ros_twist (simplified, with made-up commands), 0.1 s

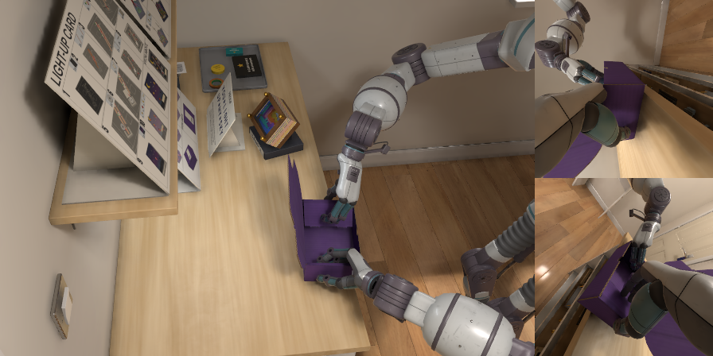R 632 -93 871, 42 -13 -90, 16 99 -7, 49, tips 20 22 153, 30 93 155, 6 90 154. L 689 111 837, 77 -27 -59, 27 96 -9, 6, tips 23 -52 152, 30 -78 154, 6 -78 155. Base. Camera 945 945 2063, -9 -70 -71, -99 12 1

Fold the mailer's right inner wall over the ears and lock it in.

right_twist: {linear: {x: 0.012, y: -0.011, z: -0.029}, angular: {x: -0.13, y: 0.02, z: -0.02}}
right_gripper: {position: 0.037}
right_thumb: {thumb_x: 0.001, thumb_y: 0.069, thumb_z: -0.013}
right_index: {index_x: 0.000, index_y: -0.047, index_z: -0.007}
right_middle: {middle_x: 0.000, middle_y: -0.024, middle_z: -0.005}
left_twist: {linear: {x: 0.000, y: 0.000, z: 0.000}, angular: {x: 0.00, y: 0.00, z: 0.00}}
left_gripper: {position: 0.000}
left_thumb: {thumb_x: 0.000, thumb_y: 0.000, thumb_z: 0.000}
left_index: {index_x: 0.000, index_y: 0.000, index_z: 0.000}
left_middle: {middle_x: 0.000, middle_y: 0.000, middle_z: 0.000}
cmd_vel: {linear: {x: 0.000, y: 0.000}, angular: {z: 0.00}}
